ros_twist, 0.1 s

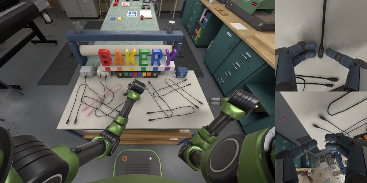R 423 -482 136, 48 12 -87, 10 98 19, 17, tips 0 -17 129, 12 17 131, -12 16 130. L 555 25 -1, 5 -5 -100, 84 54 1, 20, tips 0 18 128, 12 -18 130, -12 -18 131. Base. Head 0 55. Camera 103 -2 721, 57 0 -82, 0 -100 0

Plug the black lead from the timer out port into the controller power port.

right_twist: {linear: {x: 0.000, y: 0.000, z: 0.000}, angular: {x: 0.00, y: 0.00, z: 0.00}}
right_gripper: {position: 0.017}
right_thumb: {thumb_x: 0.000, thumb_y: 0.000, thumb_z: 0.000}
right_index: {index_x: 0.000, index_y: 0.000, index_z: 0.000}
right_middle: {middle_x: 0.000, middle_y: 0.000, middle_z: 0.000}
left_twist: {linear: {x: 0.000, y: 0.000, z: 0.000}, angular: {x: 0.00, y: 0.00, z: 0.00}}
left_gripper: {position: 0.022}
left_thumb: {thumb_x: 0.000, thumb_y: 0.014, thumb_z: 0.016}
left_index: {index_x: 0.000, index_y: -0.011, index_z: 0.011}
left_middle: {middle_x: 0.000, middle_y: 0.000, middle_z: 0.000}
cmd_vel: {linear: {x: 0.000, y: 0.000}, angular: {z: 0.00}}
head: {pan: 0.00, tilt: 0.00}
